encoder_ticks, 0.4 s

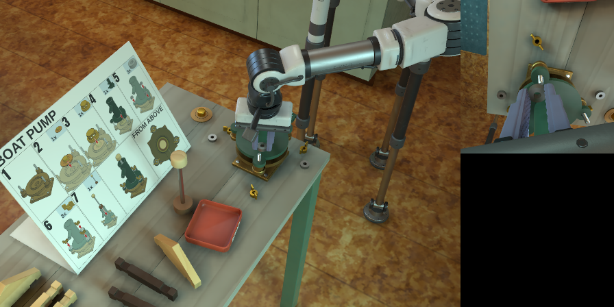R joints -29 100 96 95 74 85 -74, 726 -174 896, -11 -1 -99, 16 -99 0, 19. Torso joints 617. Camera 1557 1 1787, -65 -19 -74, -29 96 0
1722,3183,3141,3126,2895,3019,1211,19,617

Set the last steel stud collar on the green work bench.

1700,3112,3198,3074,2962,2979,1284,0,617
